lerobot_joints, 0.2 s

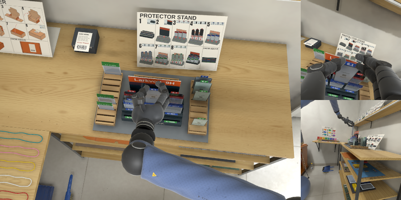R joints 132 20 -113 104 -73 -30 -107, 939 -52 1221, 90 -13 -42, -2 -97 26, 27, tips 0 -26 176, 15 22 178, -15 25 179. Torso joints 534. Base. Camera 518 -47 2200, 36 0 -93, 1 -100 0
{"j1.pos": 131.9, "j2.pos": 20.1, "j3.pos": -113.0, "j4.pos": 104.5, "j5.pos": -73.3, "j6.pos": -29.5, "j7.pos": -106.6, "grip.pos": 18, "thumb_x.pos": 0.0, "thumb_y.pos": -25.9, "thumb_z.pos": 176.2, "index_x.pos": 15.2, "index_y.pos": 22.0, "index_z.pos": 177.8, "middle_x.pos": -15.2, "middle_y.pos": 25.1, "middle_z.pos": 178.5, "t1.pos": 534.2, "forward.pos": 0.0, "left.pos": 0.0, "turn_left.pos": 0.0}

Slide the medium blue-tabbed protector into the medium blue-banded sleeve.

{"j1.pos": 131.0, "j2.pos": 19.1, "j3.pos": -113.2, "j4.pos": 104.4, "j5.pos": -73.3, "j6.pos": -30.5, "j7.pos": -105.6, "grip.pos": 8, "thumb_x.pos": 0.0, "thumb_y.pos": -22.9, "thumb_z.pos": 175.4, "index_x.pos": 15.2, "index_y.pos": 21.5, "index_z.pos": 177.6, "middle_x.pos": -15.2, "middle_y.pos": 20.4, "middle_z.pos": 177.4, "t1.pos": 534.2, "forward.pos": 0.0, "left.pos": 0.1, "turn_left.pos": 0.0}
